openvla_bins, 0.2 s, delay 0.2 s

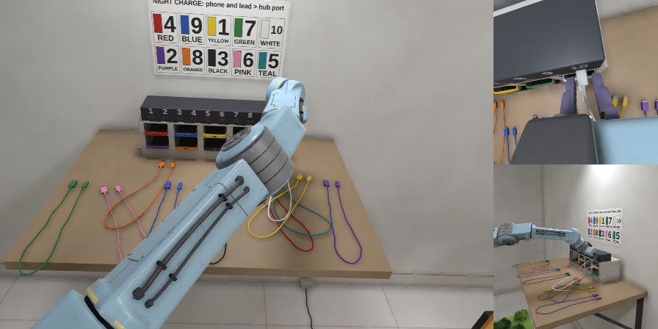R 85 -126 994, -4 18 98, 100 4 4, 23. Camera 609, 5 -83 -56

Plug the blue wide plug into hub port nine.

105 134 112 116 128 128 81
